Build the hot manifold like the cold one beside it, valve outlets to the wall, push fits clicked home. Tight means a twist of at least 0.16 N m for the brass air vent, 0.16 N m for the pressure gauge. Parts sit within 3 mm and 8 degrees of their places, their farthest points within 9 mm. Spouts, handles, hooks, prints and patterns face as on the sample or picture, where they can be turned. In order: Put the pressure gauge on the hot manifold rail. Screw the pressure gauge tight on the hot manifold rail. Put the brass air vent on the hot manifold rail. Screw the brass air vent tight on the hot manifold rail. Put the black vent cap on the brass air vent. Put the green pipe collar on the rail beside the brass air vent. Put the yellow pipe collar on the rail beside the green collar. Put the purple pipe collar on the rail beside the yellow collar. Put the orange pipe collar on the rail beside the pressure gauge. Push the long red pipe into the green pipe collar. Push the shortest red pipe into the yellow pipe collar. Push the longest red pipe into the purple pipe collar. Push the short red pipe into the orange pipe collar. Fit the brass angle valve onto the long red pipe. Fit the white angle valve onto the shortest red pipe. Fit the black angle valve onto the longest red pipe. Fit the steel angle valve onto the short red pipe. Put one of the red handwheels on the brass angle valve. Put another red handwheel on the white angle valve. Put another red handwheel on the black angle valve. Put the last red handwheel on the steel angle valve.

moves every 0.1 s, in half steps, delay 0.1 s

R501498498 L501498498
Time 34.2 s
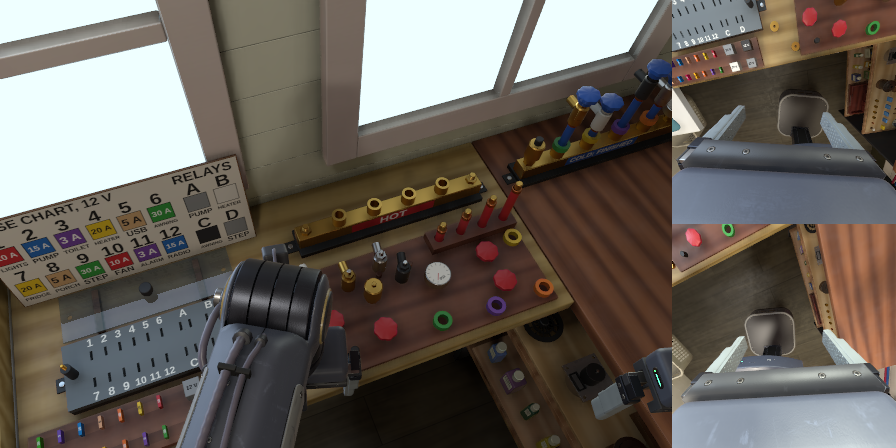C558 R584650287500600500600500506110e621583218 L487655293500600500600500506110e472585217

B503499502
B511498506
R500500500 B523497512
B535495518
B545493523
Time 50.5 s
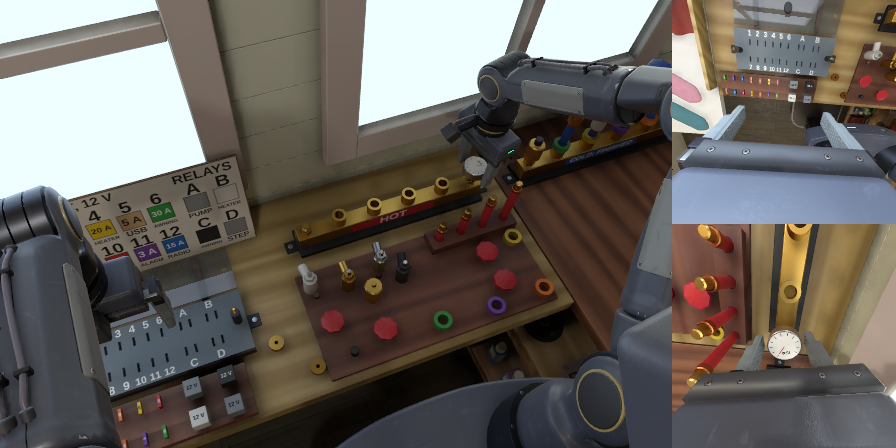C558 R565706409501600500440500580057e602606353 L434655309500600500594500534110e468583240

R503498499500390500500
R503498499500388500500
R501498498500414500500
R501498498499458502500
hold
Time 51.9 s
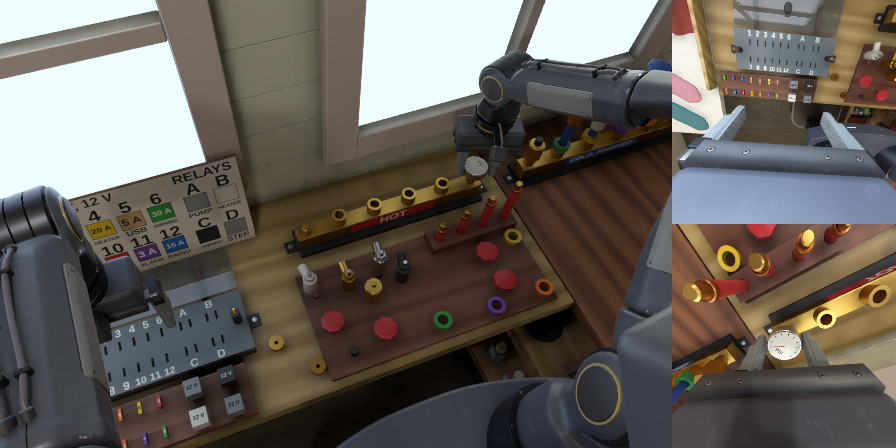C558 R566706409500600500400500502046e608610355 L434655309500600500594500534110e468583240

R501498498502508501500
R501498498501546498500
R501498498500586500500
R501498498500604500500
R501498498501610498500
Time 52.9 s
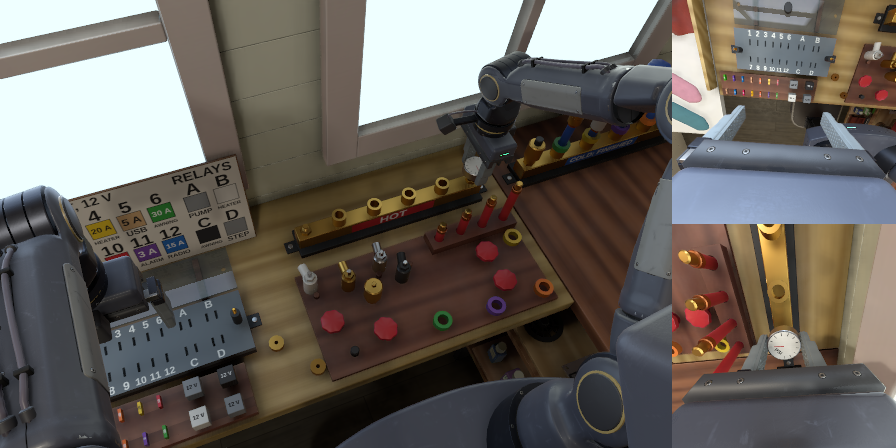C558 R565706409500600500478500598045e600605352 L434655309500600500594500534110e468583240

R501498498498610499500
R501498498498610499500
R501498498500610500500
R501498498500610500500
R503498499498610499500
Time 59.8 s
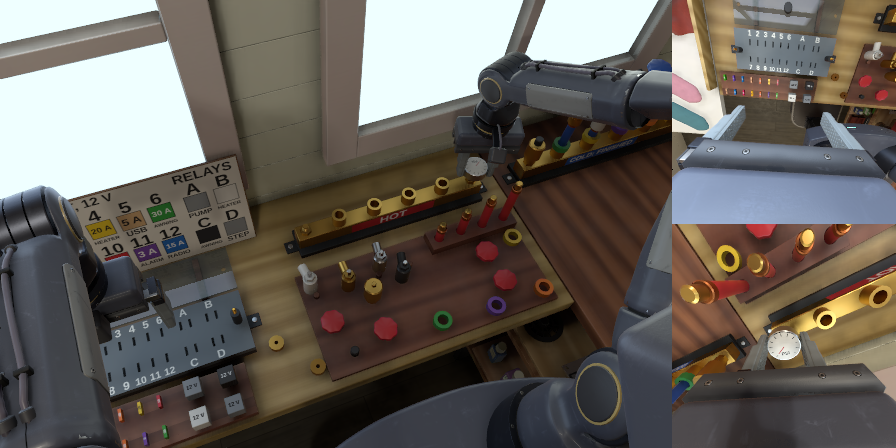C558 R566706409500600500400500502044e608610355 L434655309500600500594500534110e468583240

R501498498500546500500
R501498498500586500500
R501498498500606500500
R501498498500608500500
R501498498500610500500
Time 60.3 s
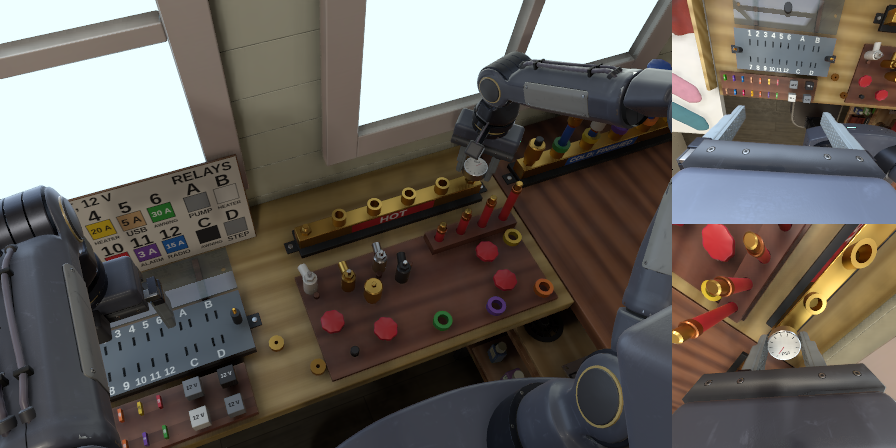C558 R565706409500600500414500552044e605608354 L434655309500600500594500534110e468583240

R501498498500610500500
R501498498500610500500
R501498498500610500500
R503498499500612500500
R503498499500610500500
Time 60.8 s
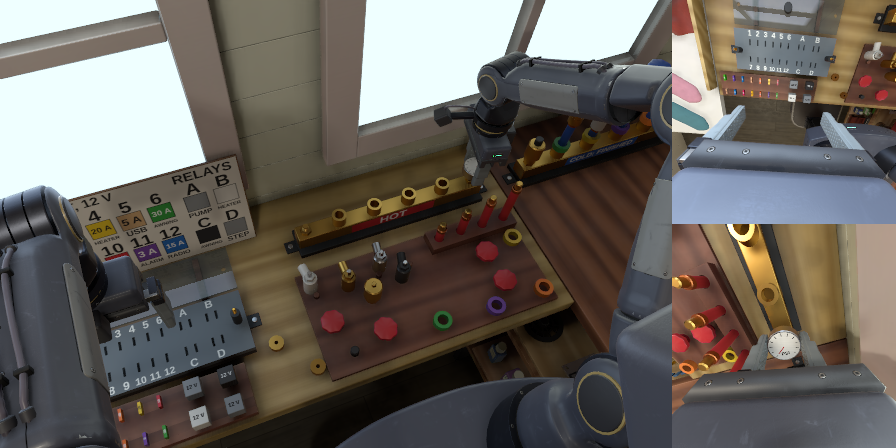C558 R565706409500600500499500600044e598605353 L434655309500600500594500534110e468583240

R503498499501610498500
R503498499501612498500
R503498499500610500500
R503498499501612498500
R503498499501608498500
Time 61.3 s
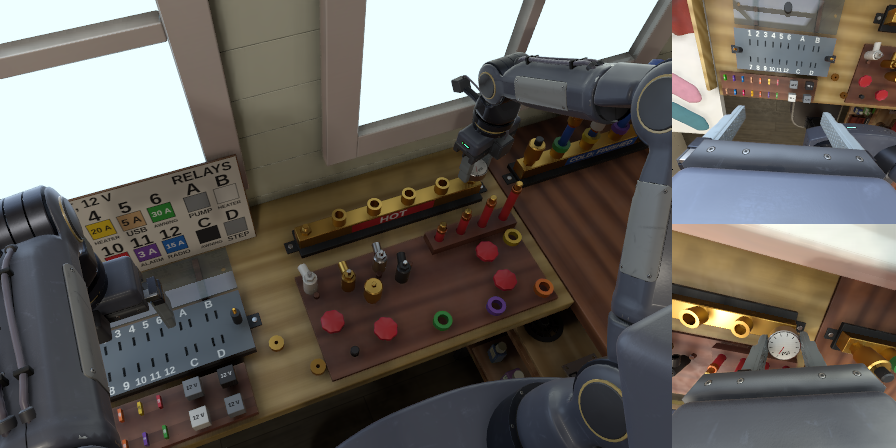C558 R565707410499600500585501553044e591602351 L434655309500600500594500534110e468583240

R503498499500608500500
R503498499500610500500
R503498499500612500500
R501498498500610500500
R501498498498610499500
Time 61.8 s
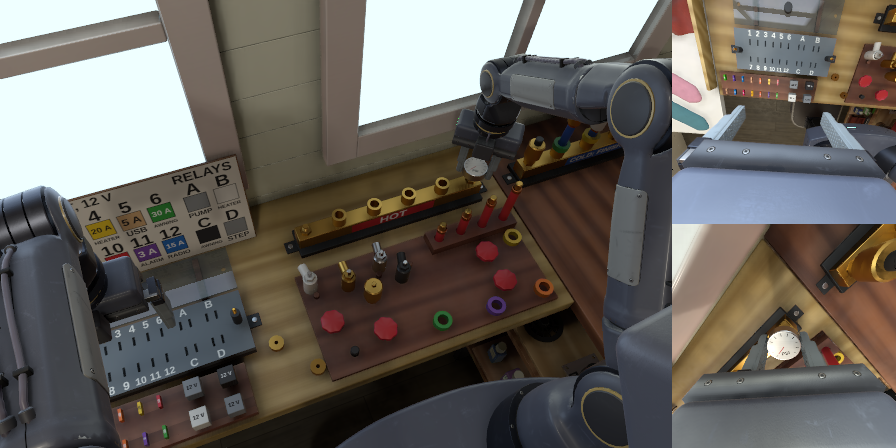C558 R566707410499600500590501456044e583601349 L434655309500600500594500534110e468583240

R501498496498610499500e472500496
R501498496500610500500
R501498496500610500500
R501498498498610499500
R501498498500610500500
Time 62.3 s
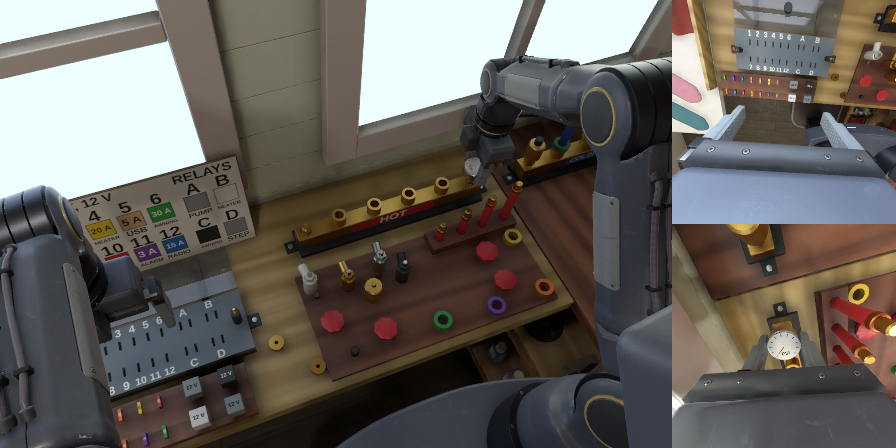C558 R566707409500600500509500400044e574600347 L434655309500600500594500534110e468583240

R501498498500602500500
R501498498500566500500
hold
hold
hold
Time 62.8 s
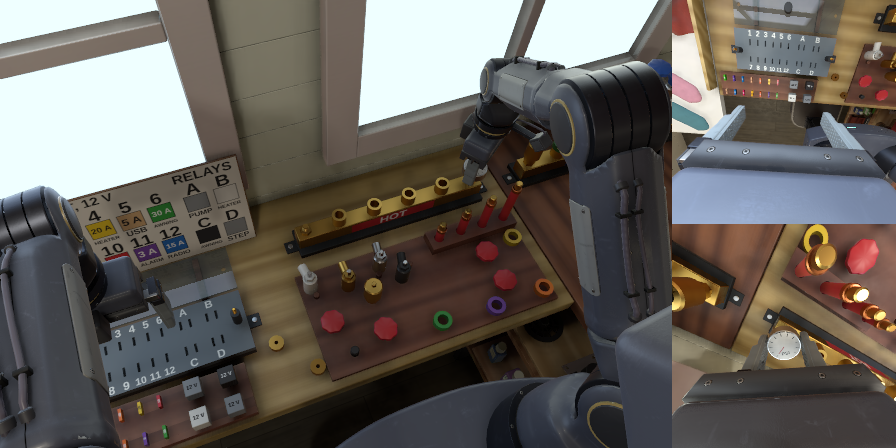C558 R566707409500600501443500418044e567601346 L434655309500600500594500534110e468583240

R501498498500500500513
hold
hold
hold
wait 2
R503500499500476500500
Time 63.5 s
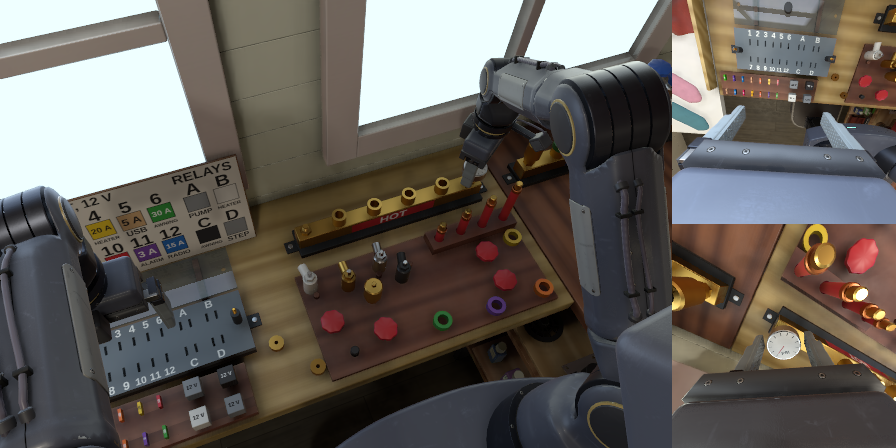C558 R566707409500600501443500418057e567601346 L434655309500600500594500534110e468583240

R503500499500432500500
R502498501500400500500
R502498501500390500500
R500498500500390500500
R500498500500390500500
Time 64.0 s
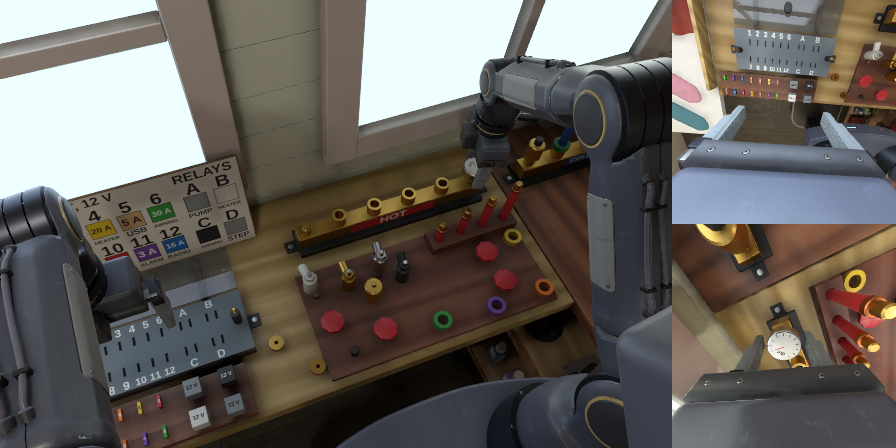C558 R566707410500600500512500401057e573600347 L434655309500600500594500534110e468583240

R501498498500390500500
R501498498498390499500
R501498498498392499500
R500500500499392502500
R498500499499390502500
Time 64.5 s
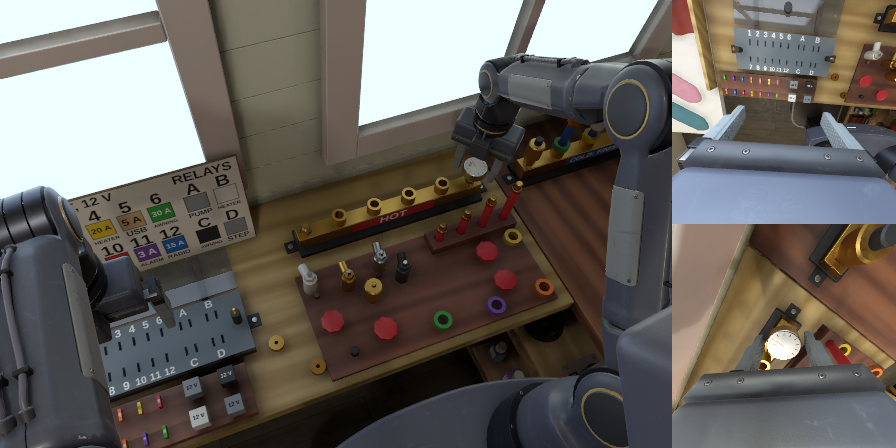C558 R566707410500600500591500458057e583601349 L434655309500600500594500534110e468583240

R499498497500388500500
R499498497500390500500
R501498498500392500500
R501498498500392500500
R501500498500390500500
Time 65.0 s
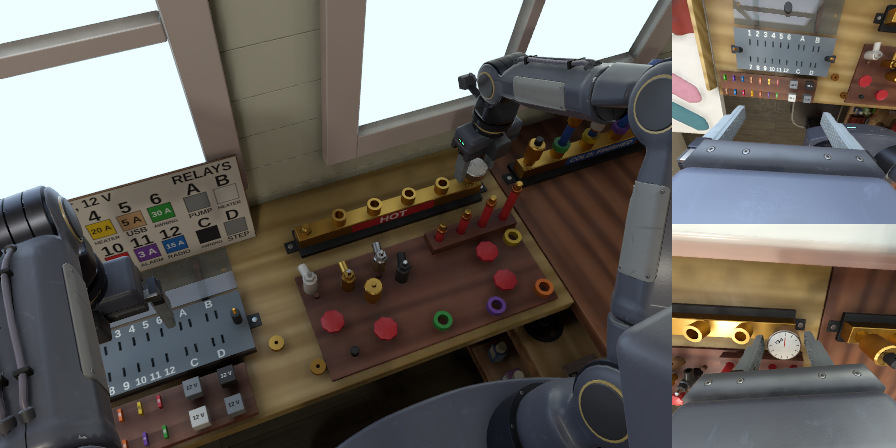C558 R565707410500600500583500555057e591603351 L434655309500600500594500534110e468583240

R501500496500388500500
R501500496500392500500
R501498496500390500500
R501498498499390502500
R501498498499390502500
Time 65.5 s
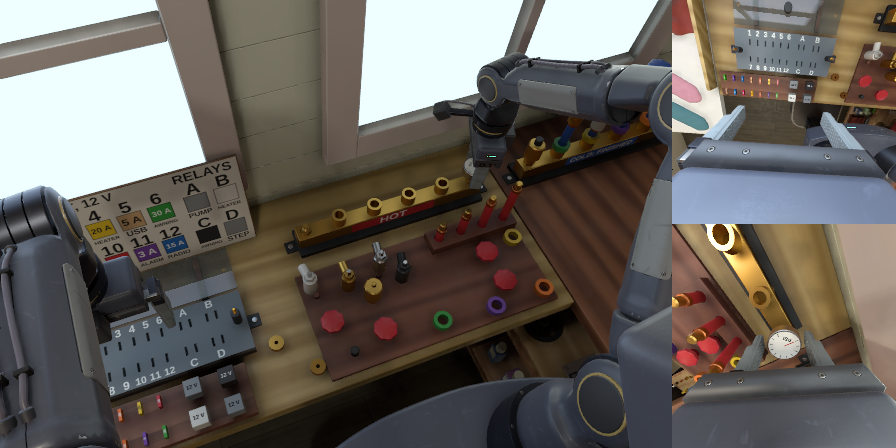C558 R565707409500600500496500600057e598605353 L434655309500600500594500534110e468583240

R501500498500390500500
R501500498500390500500
R501498496500388500500
R503498497502390501500
R503498499502390501500
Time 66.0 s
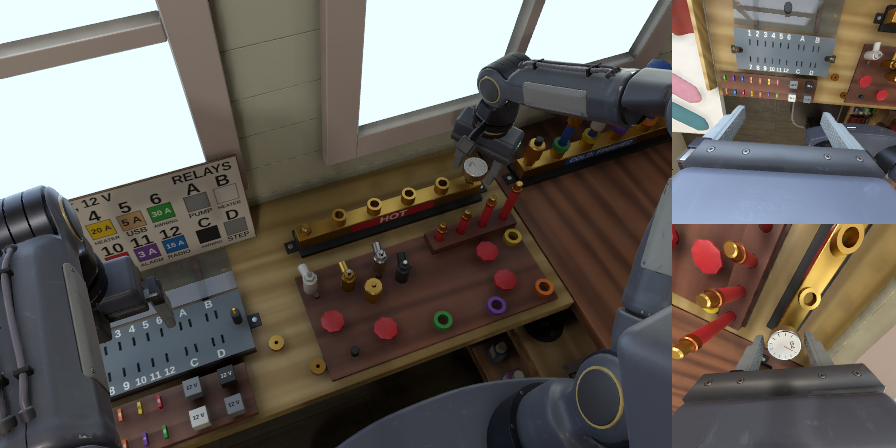C558 R566707409500600500413501549057e605608354 L434655309500600500594500534110e468583240

R503498499500416500500
R501500498500456500500
hold
hold
hold
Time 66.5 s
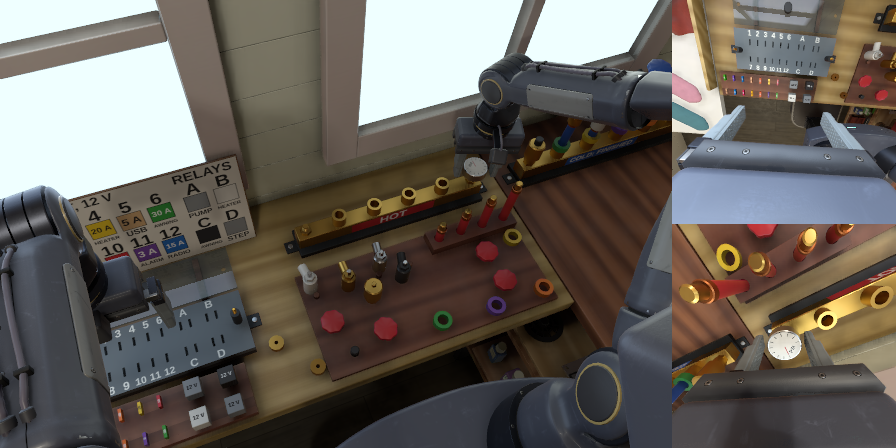C558 R566707409500600500400500501057e609611355 L434655309500600500594500534110e468583240

R501498498500502500476
hold
hold
hold
hold
hold
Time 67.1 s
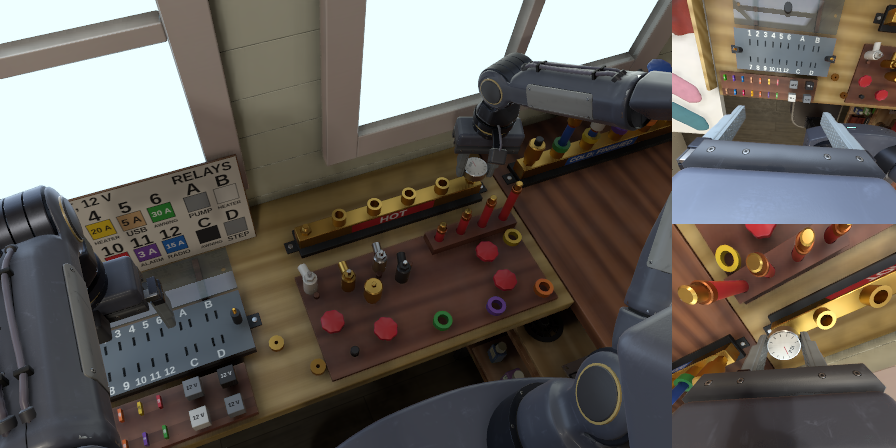C558 R566707409500600500400500502045e608611355 L434655309500600500594500534110e468583240

hold
hold
R501498498500524500500
R501498498500568500500
R501498498500598500500
R501498498500608500500
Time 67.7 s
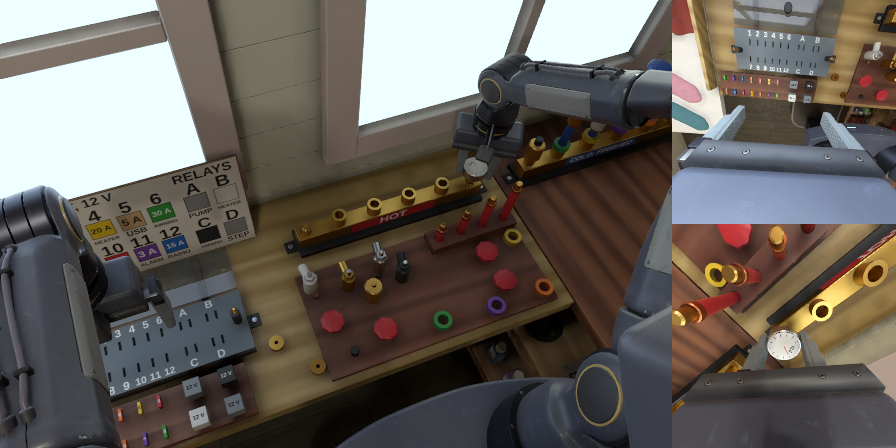C558 R565707409500600500406500534045e607610354 L434655309500600500594500534110e468583240

R501498498500610500500
R501498498500610500500
R501498498500610500500
R501498498500612500500
R501498498500610500500
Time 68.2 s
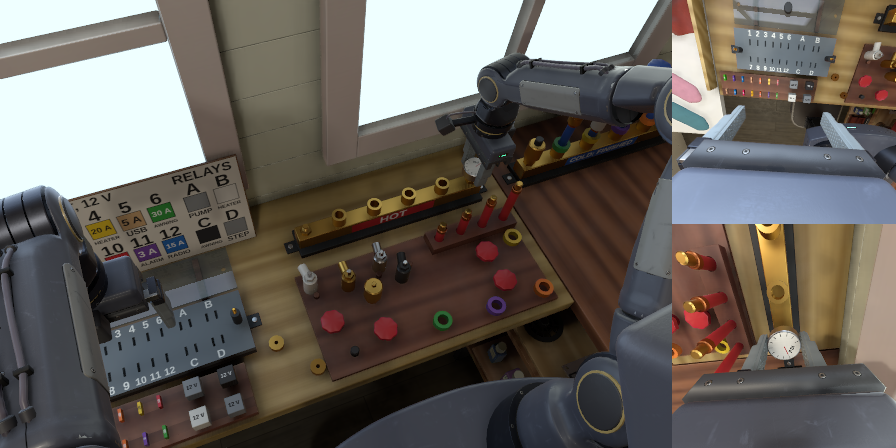C558 R565707409500600500479500598045e600606353 L434655309500600500594500534110e468583240

R501498498500608500500
R503498499500612500500
R503498499500608500500
R503498499500610500500
R503498499500608500500
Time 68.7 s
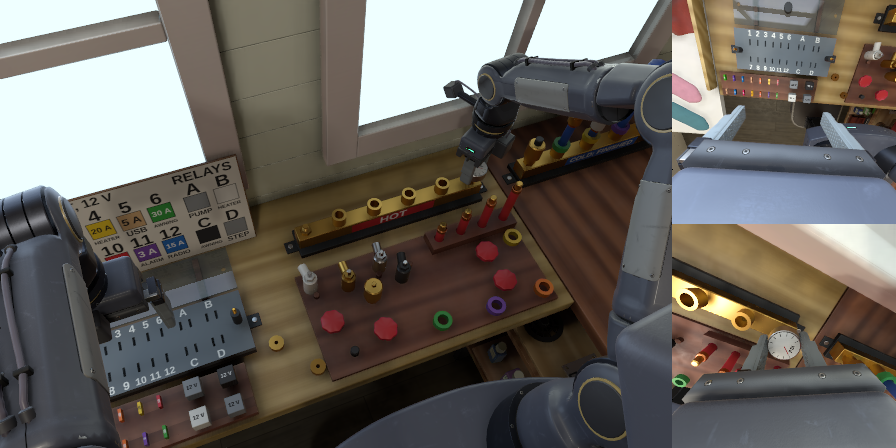C558 R565707410500600500572500569045e593603352 L434655309500600500594500534110e468583240

R503498499500610500500e477496498
R503498499500610500500
R503498499500610500500
R503498499500612500500
R501498498500610500500
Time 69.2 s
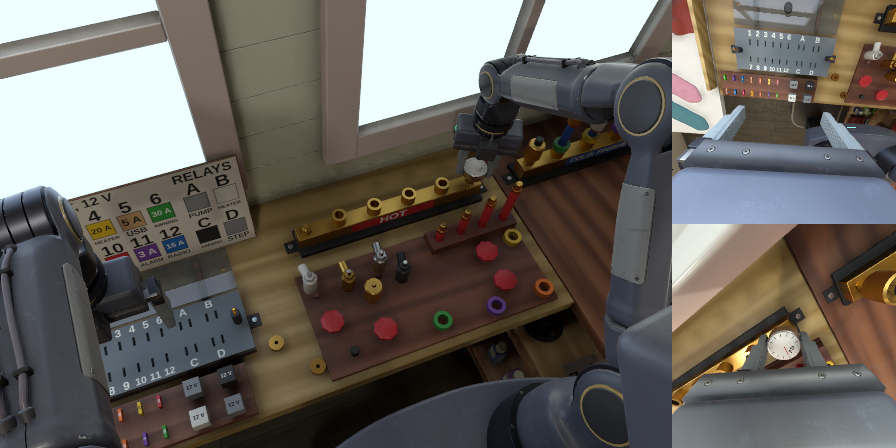C558 R566707410500600500597500475045e586601350 L434655309500600500594500534110e468583240

R501498498500612500500
R501498498500608500500
R501498496500608500500
R501498496500608500500
R501498498500612500500
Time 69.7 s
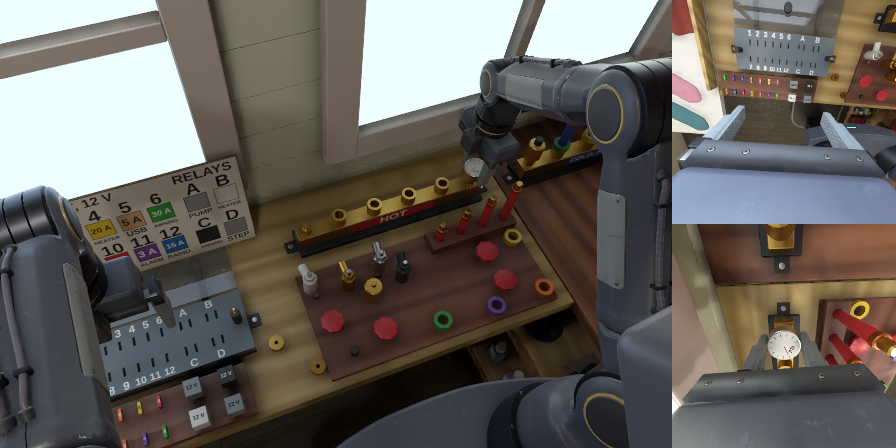C558 R566707410500600500529500404045e577600348 L434655309500600500594500534110e468583240

R501498498500610500500
R501500498500612500500
R501498498500584500500
R501498498500542500500
hold
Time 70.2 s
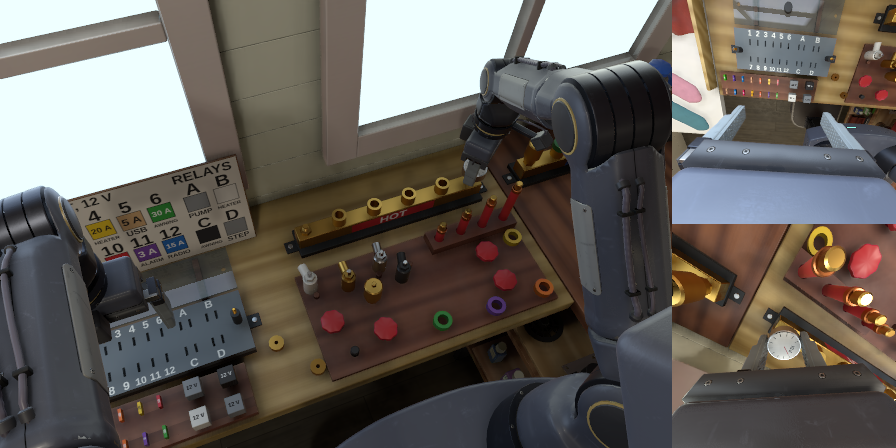C558 R566707409500600500444500417045e568601346 L434655309500600500594500534110e468583240

hold
R501498498500498500512
hold
hold
hold
R503500499500492500500
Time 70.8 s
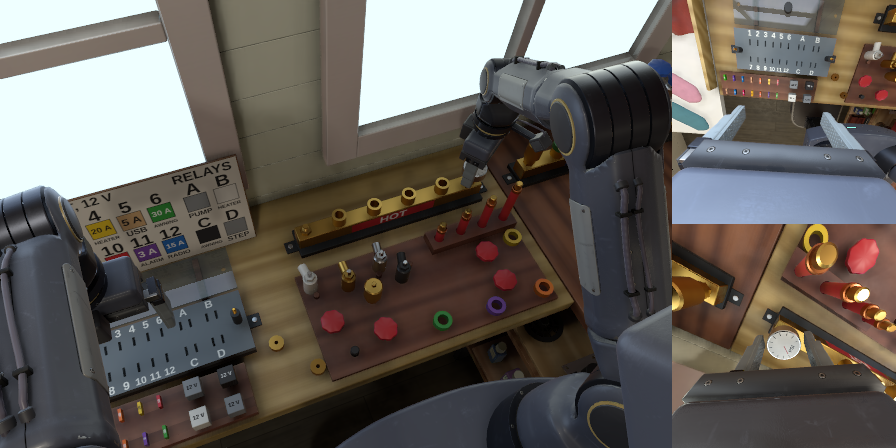C558 R566707409500600500443500418057e567601346 L434655309500600500594500534110e468583240

R503500499500456500500
R502498501500414500500
R502498501500394500500
R502498501500390500500
R501498498500390500500
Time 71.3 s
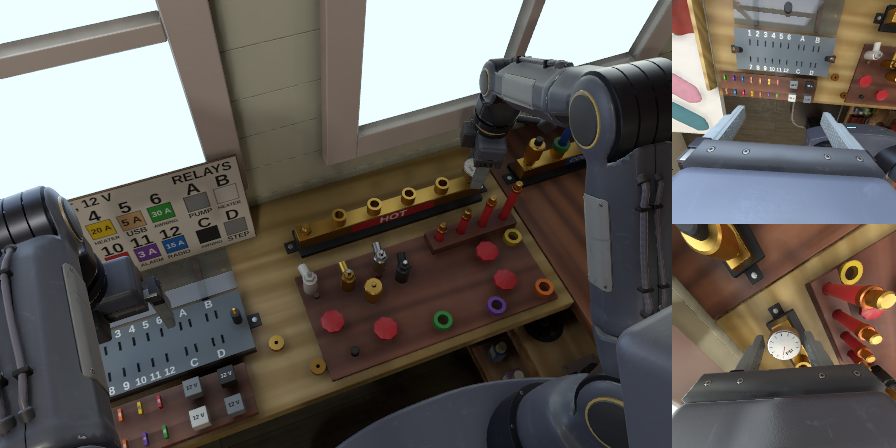C558 R566707410500600500502500400057e572601347 L434655309500600500594500534110e468583240

R501498498500388500500
R501500498500390500500
R500500500500392500500
R500498500499392502500
R501498498499388502500
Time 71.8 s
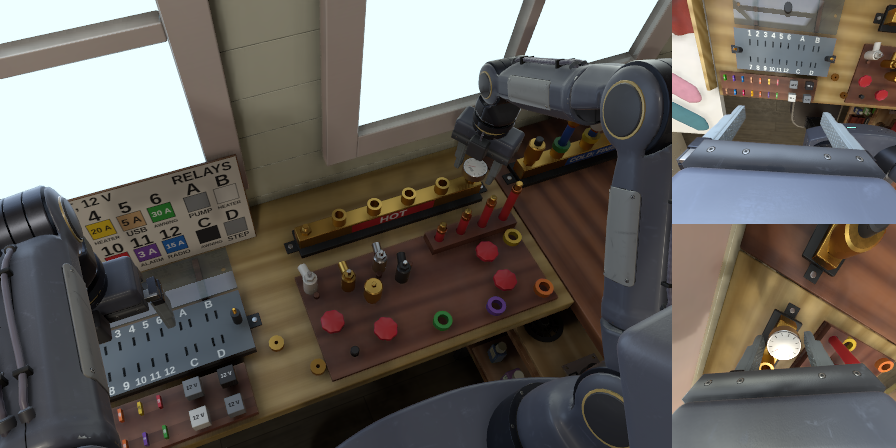C558 R566707410500600500586500449057e582601349 L434655309500600500594500534110e468583240

R501498498500390500500
R499498497500390500500
R499498497500388500500
R501500498500392500500
R501500498500390500500
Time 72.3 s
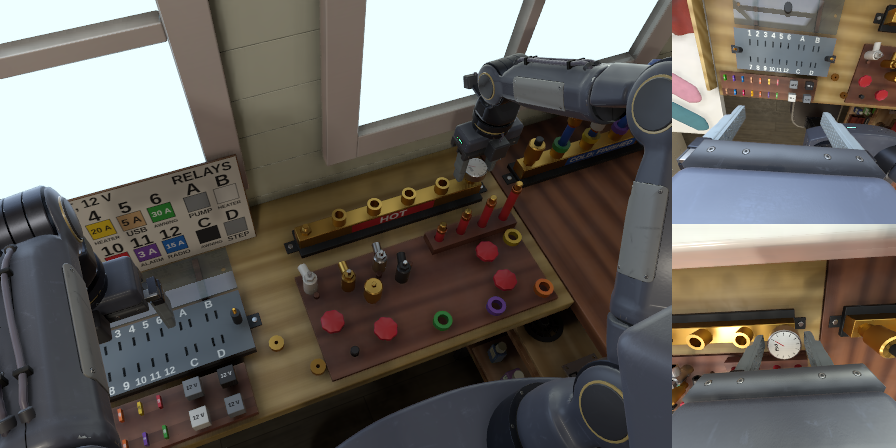C558 R565707410500600500588500547057e590602351 L434655309500600500594500534110e468583240

R501498498500390500500
R501498498500390500500
R499498496500390500500
R499500496500390500500
R501500498500392500500
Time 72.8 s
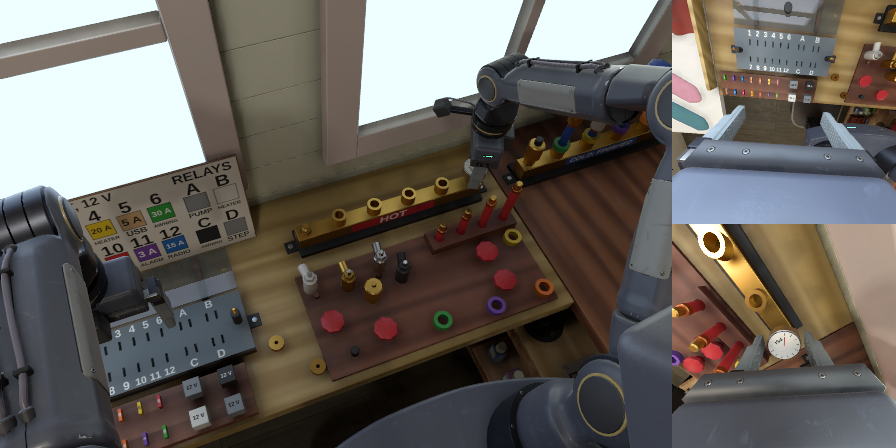C558 R565707409500600500506500600057e598605353 L434655309500600500594500534110e468583240

R503500499500390500500
R503498499500390500500
R501498496499392502500
R501498496499392502500
R503498499500390500500
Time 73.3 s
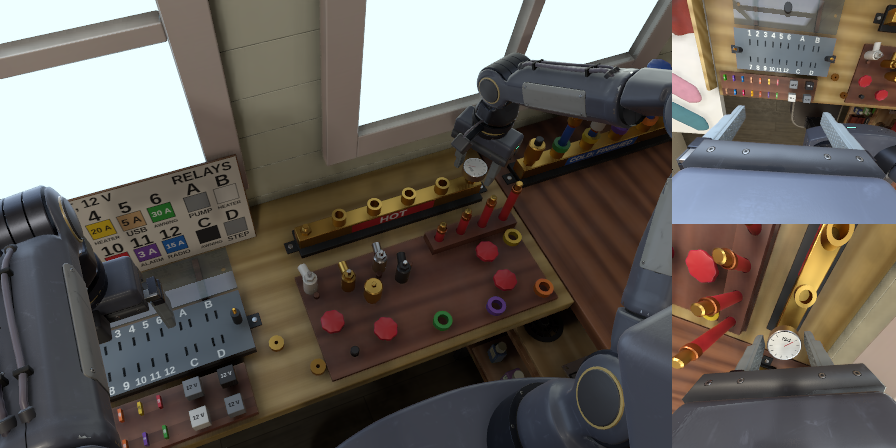C558 R566707409500600499418500557057e604608354 L434655309500600500594500534110e468583240

R501500498502398501500
R501500498500436500500
R501498498500474500500
hold
hold
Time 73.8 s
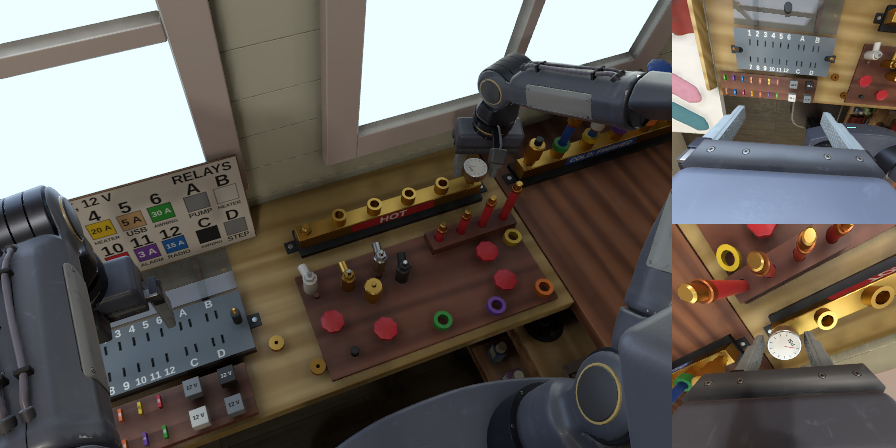C558 R566707409500600500400500501057e608611355 L434655309500600500594500534110e468583240

R501500498500502500494
hold
hold
hold
R501498498500500500494
hold
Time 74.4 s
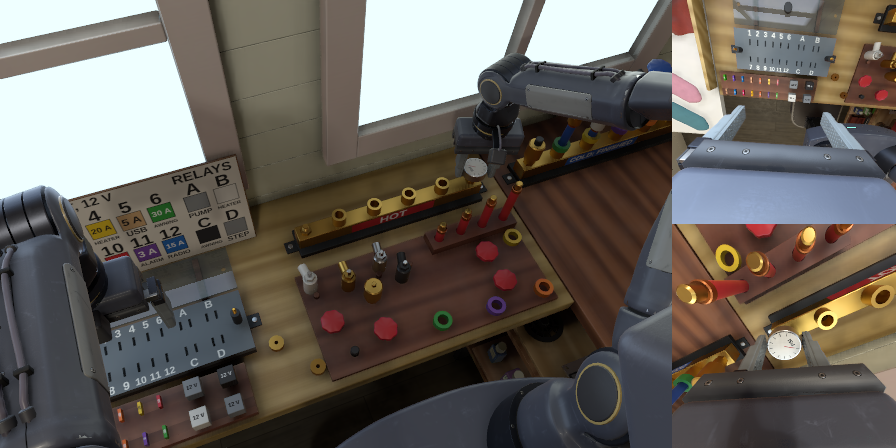C558 R566707409500600500400500502051e608611355 L434655309500600500594500534110e468583240

R501498498500500500494
hold
R501498498500508500494
R501498498500544500500
R501498498500586500500
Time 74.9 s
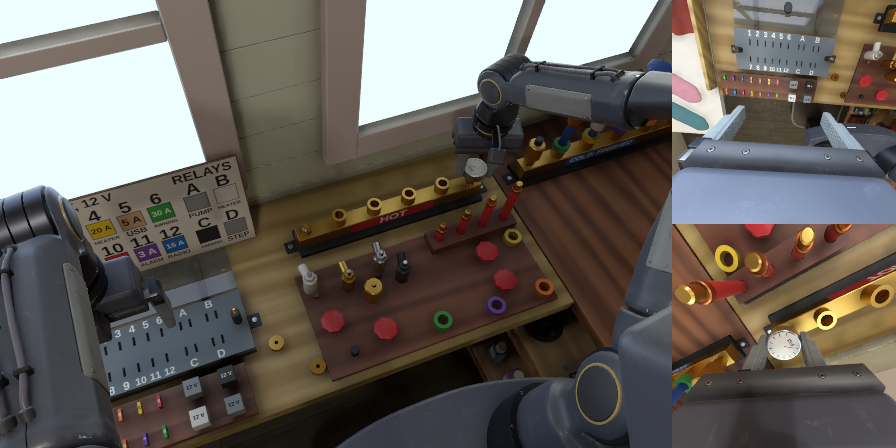C558 R566707409500600500400500504045e608611355 L434655309500600500594500534110e468583240

R501498498500606500500
R501498498500612500500
R501498498500610500500
R501498498500610500500
R501498498500610500500
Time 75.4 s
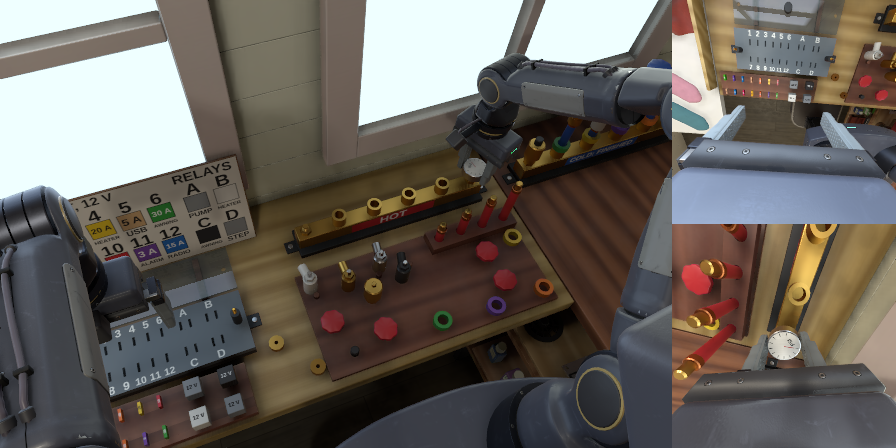C558 R565707409500600500442500581045e602607354 L434655309500600500594500534110e468583240

R501498498500610500500e480492497
R501498498501610498500
R501498498501608498500
R501498498500610500500
R503498499500610500500
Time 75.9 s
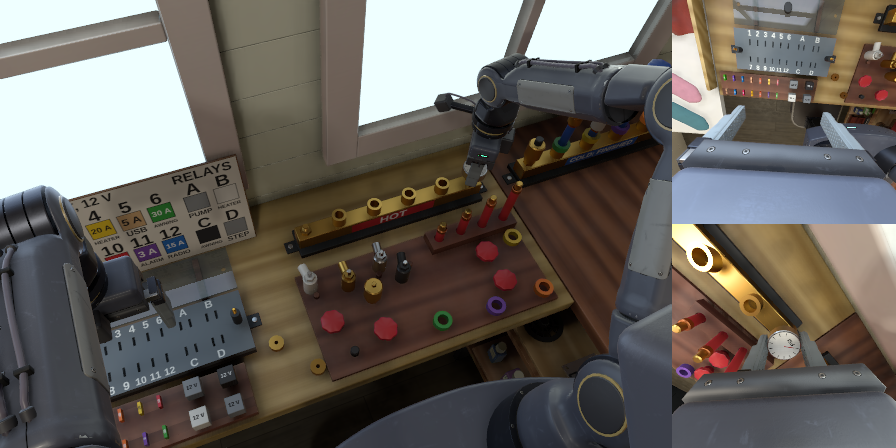C558 R565707410500600500539500592045e596604352 L434655309500600500594500534110e468583240

R503498499500610500500
R503498499500608500500
R503498499500610500500
R503498499500610500500
R503498499500610500500
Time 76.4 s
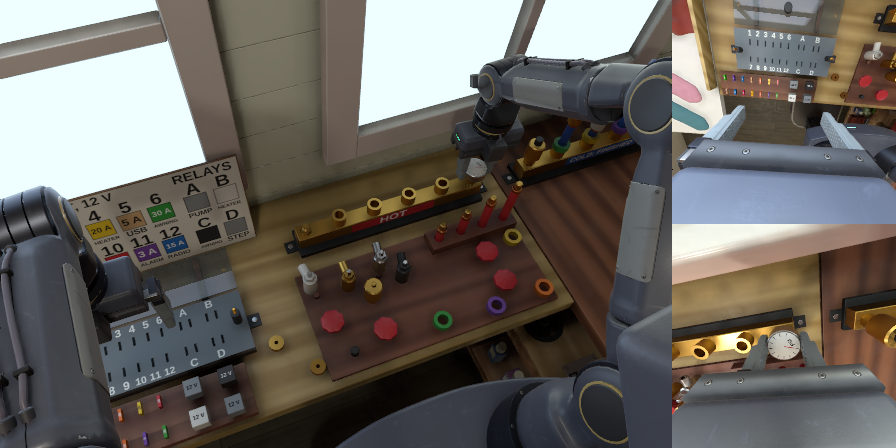C558 R566707410500600500599500515045e589602351 L434655309500600500594500534110e468583240

R503498499500610500500
R503498499500610500500
R503498499500610500500
R501498498500612500500
R501498498500610500500
